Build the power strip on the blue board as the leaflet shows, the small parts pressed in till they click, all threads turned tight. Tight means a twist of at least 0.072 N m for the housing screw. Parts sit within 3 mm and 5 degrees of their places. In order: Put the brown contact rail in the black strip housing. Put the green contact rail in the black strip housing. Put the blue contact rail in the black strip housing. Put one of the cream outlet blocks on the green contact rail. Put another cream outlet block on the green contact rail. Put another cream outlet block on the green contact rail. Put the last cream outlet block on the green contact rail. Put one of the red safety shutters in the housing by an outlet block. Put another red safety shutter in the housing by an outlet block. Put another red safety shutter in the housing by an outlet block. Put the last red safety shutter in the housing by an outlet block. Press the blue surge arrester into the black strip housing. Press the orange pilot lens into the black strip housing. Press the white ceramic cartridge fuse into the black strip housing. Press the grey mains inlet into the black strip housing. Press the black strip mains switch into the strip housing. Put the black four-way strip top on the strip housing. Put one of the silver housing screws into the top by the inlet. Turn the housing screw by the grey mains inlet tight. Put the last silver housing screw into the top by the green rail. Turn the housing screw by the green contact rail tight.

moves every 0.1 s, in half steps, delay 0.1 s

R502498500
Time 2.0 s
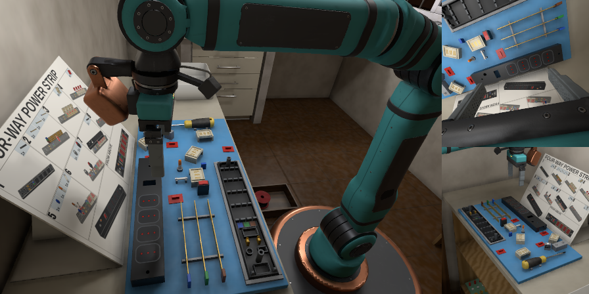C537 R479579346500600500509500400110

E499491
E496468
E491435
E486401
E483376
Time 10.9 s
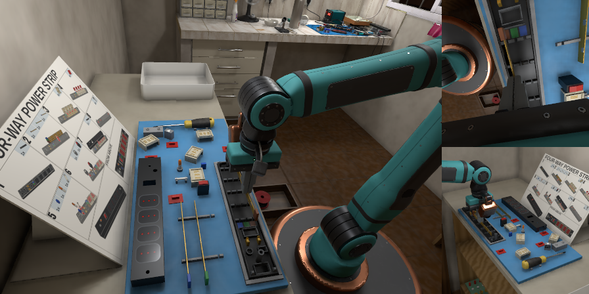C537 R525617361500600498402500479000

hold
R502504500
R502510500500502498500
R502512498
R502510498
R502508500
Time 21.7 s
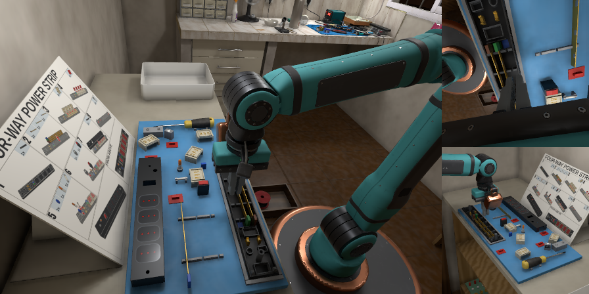C537 R516612353500600501402500480005

R411498396
R413498397
R418502402498500502500
R434510422
R452516443
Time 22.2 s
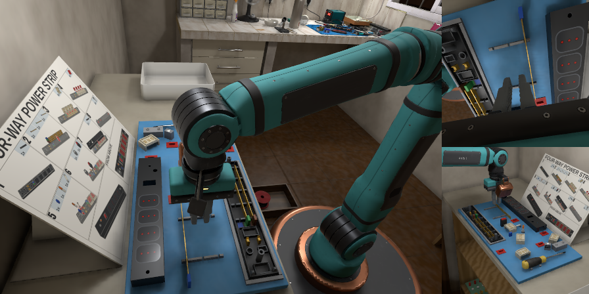C537 R497612332501600501402501480014

R476514469
hold
hold
hold
hold
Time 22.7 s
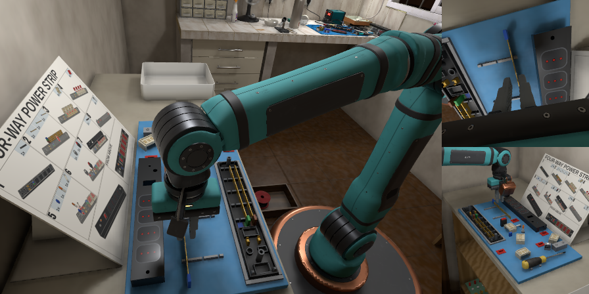C537 R492614326500600500402500480014

R500506502500498500500
R500514502
R500528502
R502538502
R502538502
R502530502
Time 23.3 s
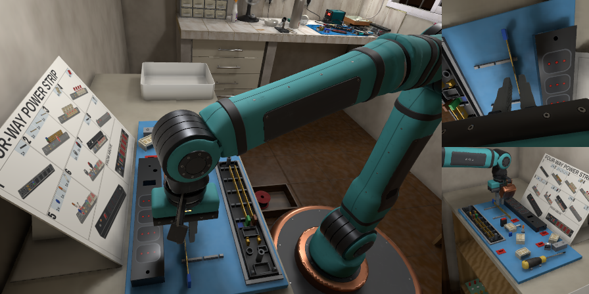C537 R492618326500600500402500479014

hold
hold
hold
hold
R502498500500500500486
hold
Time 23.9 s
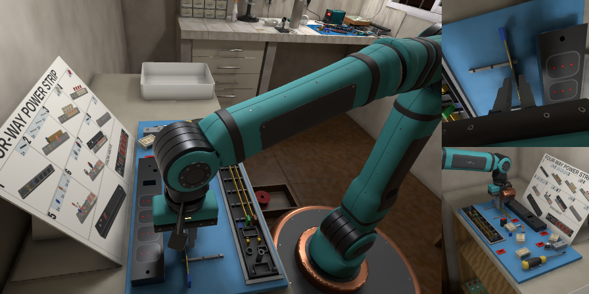C537 R492622326500600500402500479014

hold
hold
hold
hold
R502486502
R504470503
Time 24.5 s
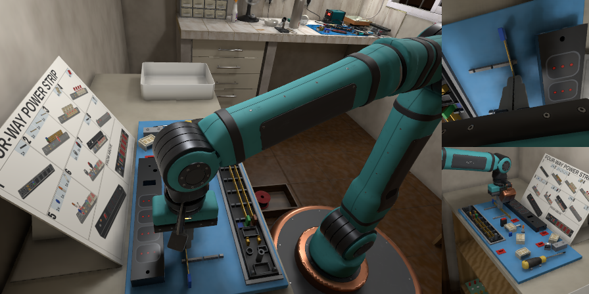C537 R492622326500600500402500480000

R512448513
R523436527
R543442556498500502500
R563458581
R578478598498500500500
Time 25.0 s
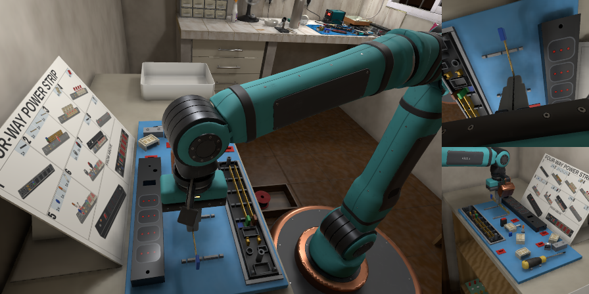C537 R496612332500600500402500479000

R584492606
R584508606
R581520601500500500500
R565532581
R547536559500500500500
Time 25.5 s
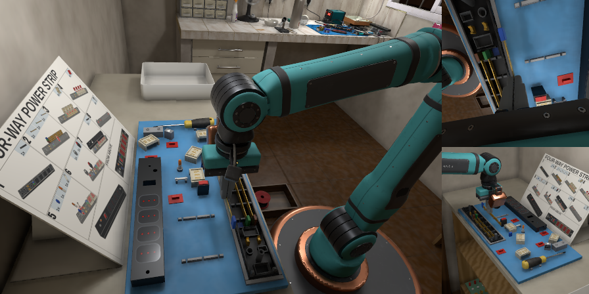C537 R514613354500600498402500480000

R526526534
R513512515
hold
hold
hold
R502504500
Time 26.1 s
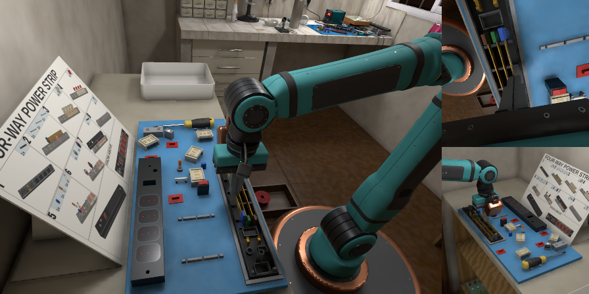C537 R518617359500600498402500480000

R502508500500502498500
R502510500
R502510500
R502508500
R502506500
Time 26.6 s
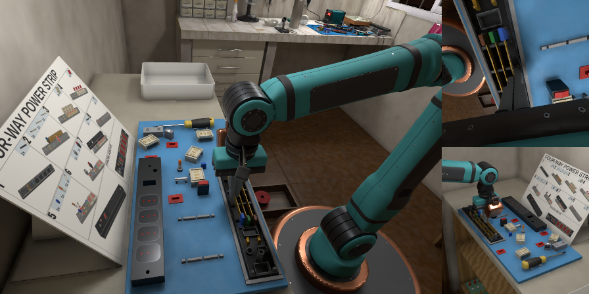C537 R518619359501600498402501480000

R502504502
hold
R502502502502500500500
R502504502
R502506500504500501500
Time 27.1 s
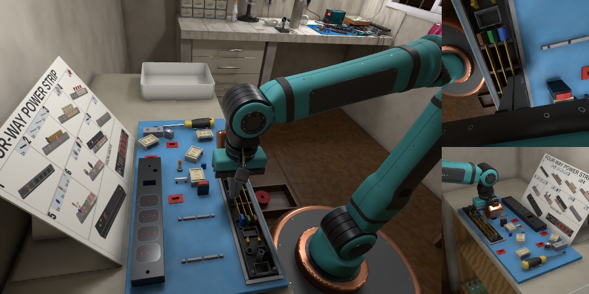C537 R518621360501600499402501480000

R502506500
R502504498
hold
hold
R502500500500500500510
R502500500500500500507
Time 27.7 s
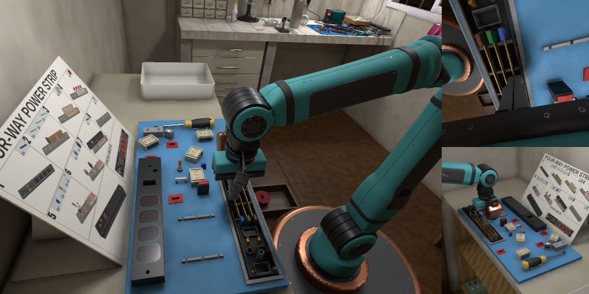C537 R518622359501600500402501480000

hold
hold
R502498500
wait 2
R502480500
R499460504500496502500
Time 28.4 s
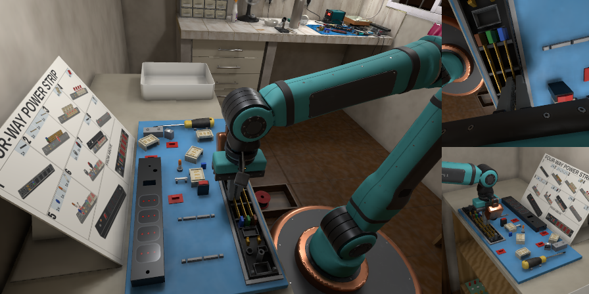C537 R518622359501600500402501480005

R487442522500484502500
R473440543500468500500
R450456575500446500500
R433478597500428500540
R423492612500416500540
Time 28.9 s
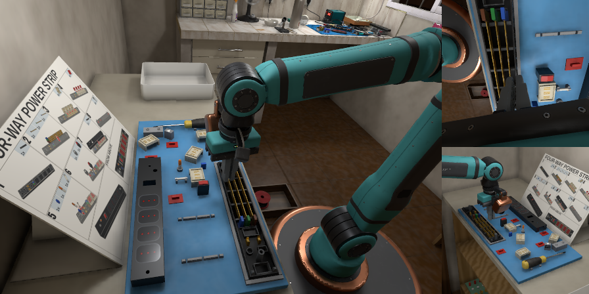C537 R512612368500600500408500460005

R419498618500412500540
R421498618502412501531
R424500614501416501500
R440510593501432502500
R456518567501450502500
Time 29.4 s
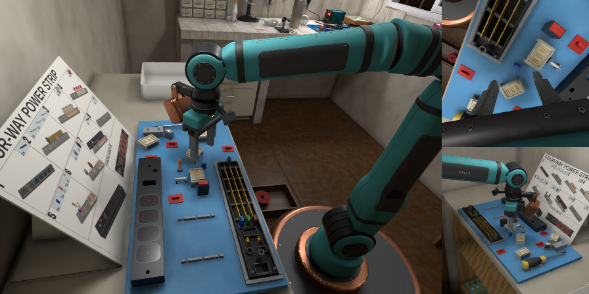C537 R495611392501600500450500413061

R476516537501472502500
hold
hold
hold
hold
hold
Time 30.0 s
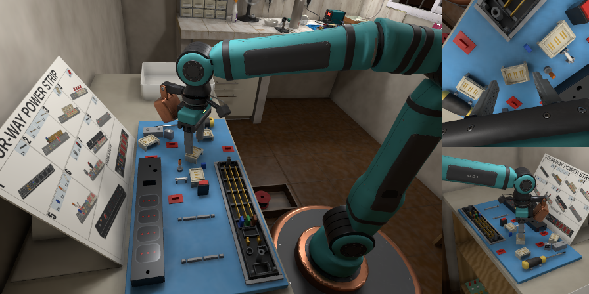C537 R491614399500600500465500406061

hold
R501498497
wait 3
R502504499
R503512501
R503526501
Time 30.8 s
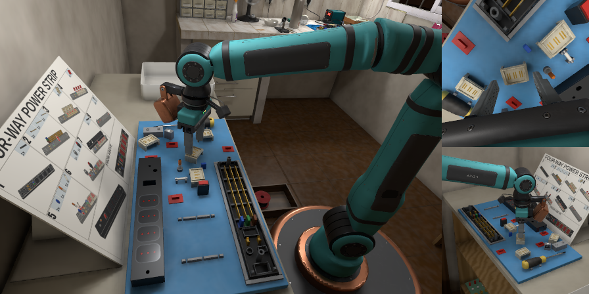C537 R491615398500600500465500406061

R502536499
R502536499
R502528499
hold
R502504499
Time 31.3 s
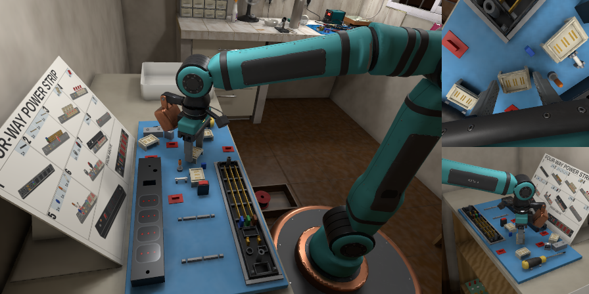C537 R491621398500600500465500406061

hold
hold
hold
R502498499500500500476
hold
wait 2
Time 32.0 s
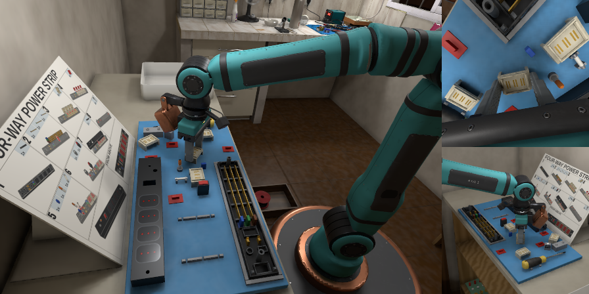C537 R491622398500600500465500406050

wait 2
R503482497
R507462491500504500500
R521440471502518499500
R538430447502532499500
R558444420502548499500
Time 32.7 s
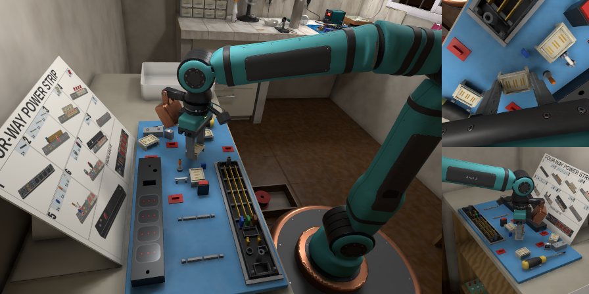C537 R493616396500600501460501408050

R570466400504558498500
R576486390502564496500
R579496386502568496500
R579498386500568497500
R580500385500568497500
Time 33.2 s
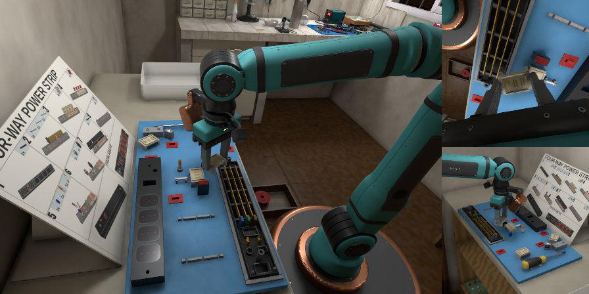C537 R507610374502600503424503435050

R577510388501566496500
R574522393500562496500
R558532415500550496500
R543536439499536497500
R524526468499520498500
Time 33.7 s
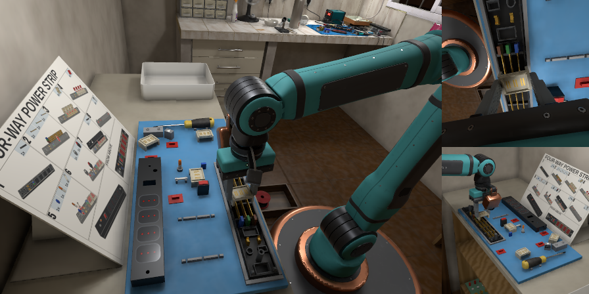C537 R522614352505600503404506474050

R512514484498510500500
hold
hold
hold
R502504502
R502508502
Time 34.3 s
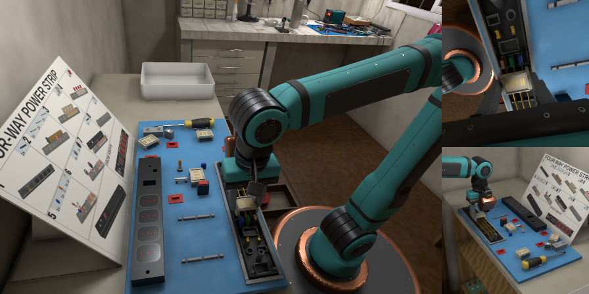C537 R524617349506600501402506480050

R502510502
R500508500
R500506500
R498504500500500502500
R500504500499500506500
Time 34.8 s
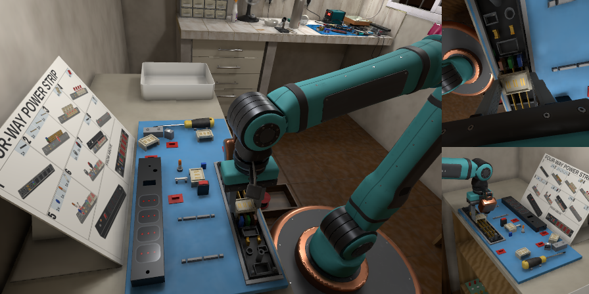C537 R524619349506600501402506480050

R502506500498500508500
R504508501498500510500
R504508501498500508500
R502506500
R502506500
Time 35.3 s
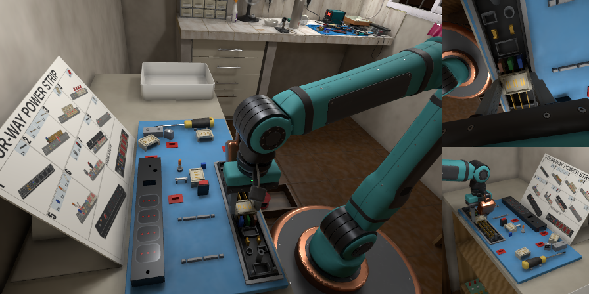C537 R524621350500600500402500480050

hold
hold
hold
R502500500500500500510
R502500500500500500507
hold
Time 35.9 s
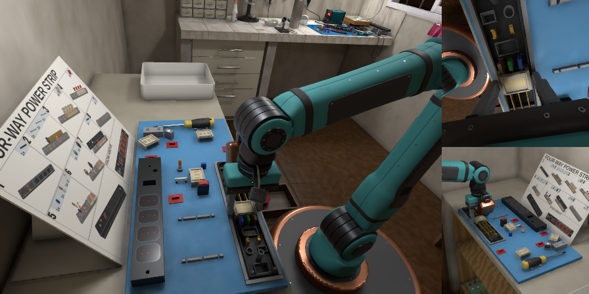C537 R524621350500600500402500480060

hold
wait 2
R502476502
R501456506500494500500
R496444520500478500500
R489446534500456500500
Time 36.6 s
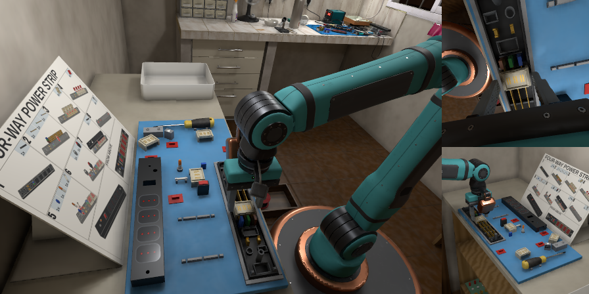C537 R524617350500600500402500478057

R480464557500430500500
R474480574500408500504
R473492584500398500500
R471498586502392501500
R471498587501392501500
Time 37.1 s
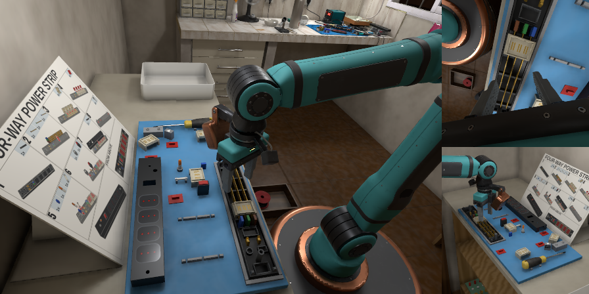C537 R519612363501600500430500428061

R470498587501392502500
R471498586500392500500
R471498586500392500500
R471500588500390502500
R472500587500390502500
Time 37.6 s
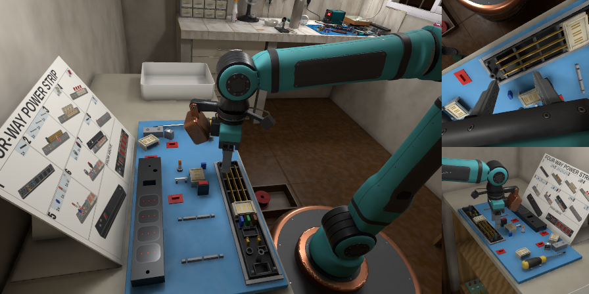C537 R512612382500600500504500400061

R471498587502392502500
R470498587502392501500
R469498587502392501500
R470498586500392500500
R470498585500392500500
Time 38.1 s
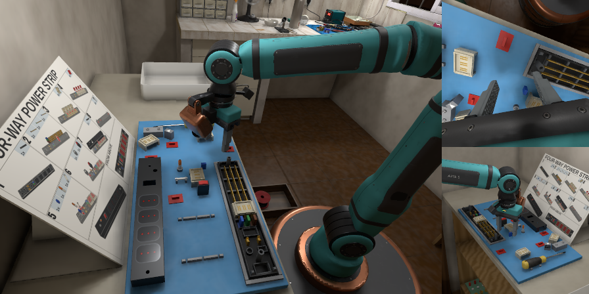C537 R505612400500600499575500434061

R472498586501392502500
R472498585503392501500
R472500581503398501500
R478506564502416500500
R484514548502440500500
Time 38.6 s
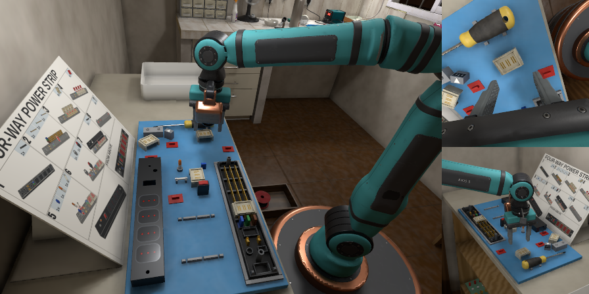C537 R499612418500600499600500506061

R493512525502466500500
hold
hold
hold
R502498499500500500500
hold
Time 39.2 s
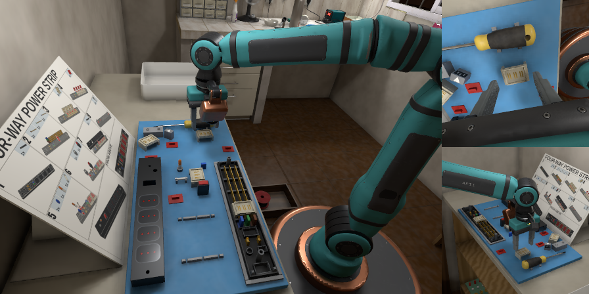C537 R497614423500600500596500527061

hold
R502504499
R501512498
R501526498
R501536498
R502536499
R502528499
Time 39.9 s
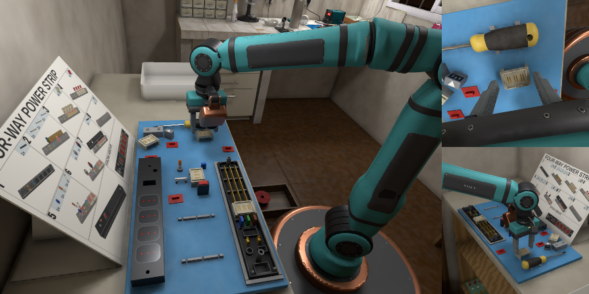C537 R497619423500600500596500527061

R502514501
hold
hold
R502498499
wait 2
R502498499500500500476
hold
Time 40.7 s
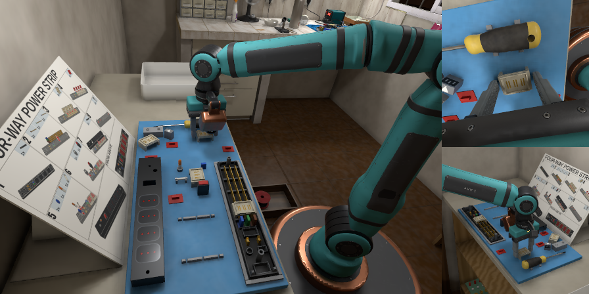C537 R497622423500600500596500527061

hold
hold
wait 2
R504478495
R508456486
R519434455500502500500
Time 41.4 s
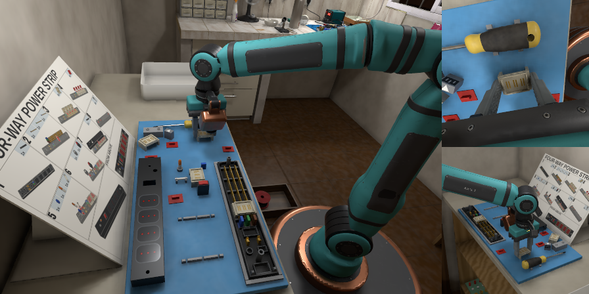C537 R497621423500600500596500527050

R531430424501502498500
R544448392501504496500
R551472371
R555490361499504496500
R557496358499504496500
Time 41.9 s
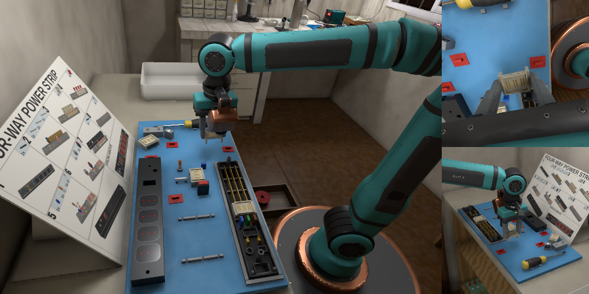C537 R505610403501600501597498525050

R558498358499504496500
R557500358499504496500
R558508360499504496500
R553520367499504496500
R545532391
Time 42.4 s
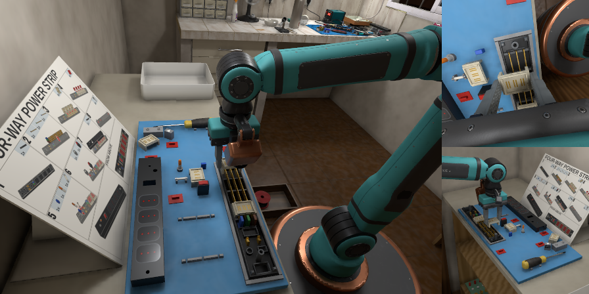C537 R516611373504600502598495521050

R533538421497502497500
R520530455
hold
hold
hold
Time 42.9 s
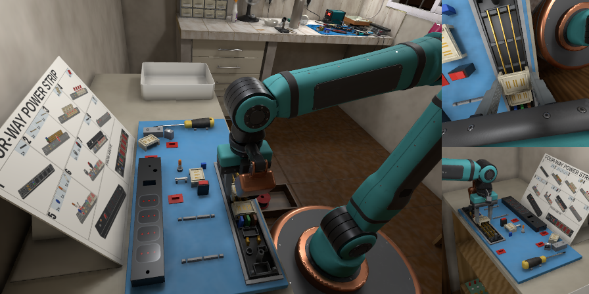C537 R522617360506600501598494520050

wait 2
R502504500
R502508500502502500500
R502510500
R500510500
R500506500500500502500
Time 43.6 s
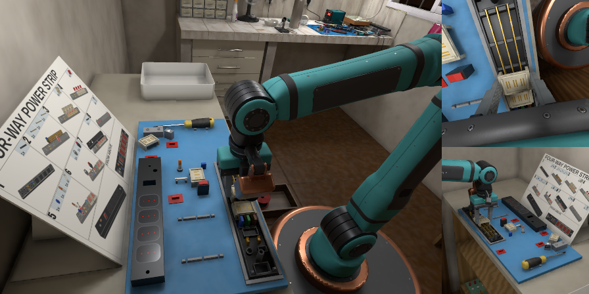C537 R522618360506600501598494520050

R498504500
R500502500499500506500
R500506500498500510500
R502508500498500510500
R504508501498500508500
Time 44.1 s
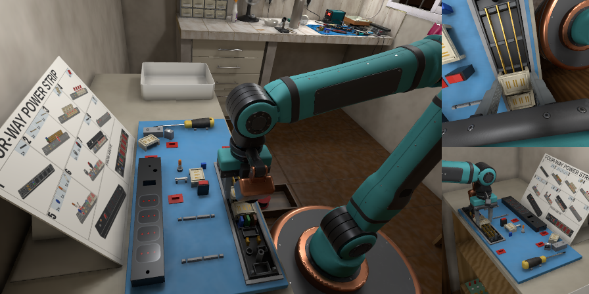C537 R521620360502600501598497520050

R504508501
hold
R502502500
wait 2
R502500500500500500510
R502500500500500500507
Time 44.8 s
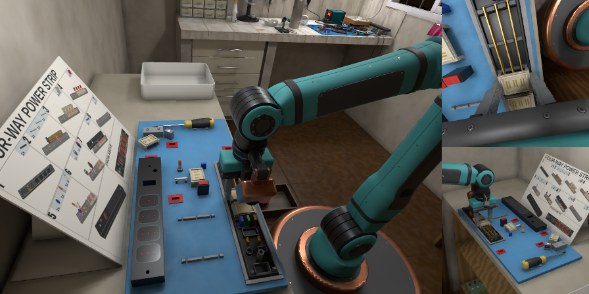C537 R522621360500600500598500520050

hold
hold
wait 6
R502480502
R499462504500498500500
R483446515500494500500
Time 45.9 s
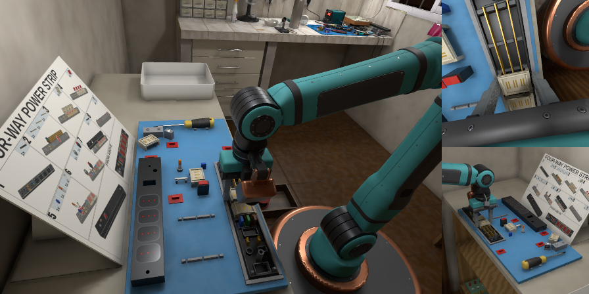C537 R521621360500600500598500520057

R461444529500488500500
R432458551500482500500
R410478567500476500504
R396492580500472500500
R391498584502470501500
